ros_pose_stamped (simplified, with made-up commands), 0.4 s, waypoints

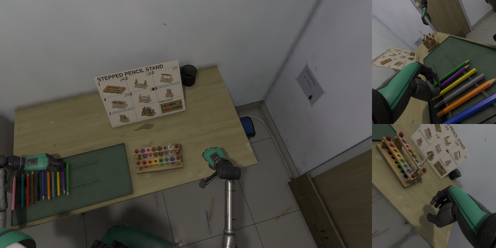R 607 -219 899, 10 -7 -99, 62 78 1, 24, tips 15 27 124, 21 66 125, 4 66 126, -13 67 122, -28 69 110. L 331 459 806, 16 -21 -97, -52 82 -26, 16, tips 15 -31 125, 24 -62 126, 6 -62 126, -9 -41 66, -21 -39 60. Base. Camera 271 -228 1937, 41 16 -90, 37 -93 1
right_pose: {position: {x: 0.6068, y: -0.2190, z: 0.8992}, orientation: {x: 0.329, y: 0.942, z: -0.016, w: 0.058}}
right_gripper: {position: 0.0238}
right_thumb: {thumb_x: 0.0153, thumb_y: 0.0274, thumb_z: 0.1243}
right_index: {index_x: 0.0211, index_y: 0.0663, index_z: 0.1254}
right_middle: {middle_x: 0.0040, middle_y: 0.0661, middle_z: 0.1255}
right_ring: {ring_x: -0.0126, ring_y: 0.0666, ring_z: 0.1217}
right_little: {little_x: -0.0281, little_y: 0.0687, little_z: 0.1096}
left_pose: {position: {x: 0.3310, y: 0.4589, z: 0.8059}, orientation: {x: -0.277, y: 0.952, z: -0.123, w: 0.048}}
left_gripper: {position: 0.0156}
left_thumb: {thumb_x: 0.0152, thumb_y: -0.0314, thumb_z: 0.1246}
left_index: {index_x: 0.0242, index_y: -0.0618, index_z: 0.1258}
left_middle: {middle_x: 0.0063, middle_y: -0.0623, middle_z: 0.1256}
left_ring: {ring_x: -0.0095, ring_y: -0.0405, ring_z: 0.0664}
left_little: {little_x: -0.0210, little_y: -0.0390, little_z: 0.0596}
base: {forward: 0.0000, left: 0.0000, turn_left: 0.000}

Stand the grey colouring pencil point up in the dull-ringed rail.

right_pose: {position: {x: 0.6067, y: -0.2191, z: 0.8989}, orientation: {x: 0.325, y: 0.944, z: -0.015, w: 0.058}}
right_gripper: {position: 0.0240}
right_thumb: {thumb_x: 0.0156, thumb_y: 0.0275, thumb_z: 0.1242}
right_index: {index_x: 0.0212, index_y: 0.0664, index_z: 0.1254}
right_ring: {ring_x: -0.0125, ring_y: 0.0658, ring_z: 0.1218}
right_little: {little_x: -0.0280, little_y: 0.0688, little_z: 0.1096}
left_pose: {position: {x: 0.3034, y: 0.4753, z: 0.8048}, orientation: {x: -0.309, y: 0.945, z: -0.107, w: -0.010}}
left_gripper: {position: 0.0150}
left_thumb: {thumb_x: 0.0144, thumb_y: -0.0309, thumb_z: 0.1246}
left_index: {index_x: 0.0242, index_y: -0.0610, index_z: 0.1258}
left_middle: {middle_x: 0.0063, middle_y: -0.0614, middle_z: 0.1255}
left_ring: {ring_x: -0.0095, ring_y: -0.0406, ring_z: 0.0664}
left_little: {little_x: -0.0213, little_y: -0.0395, little_z: 0.0592}
base: {forward: 0.0001, left: -0.0002, turn_left: 0.000}
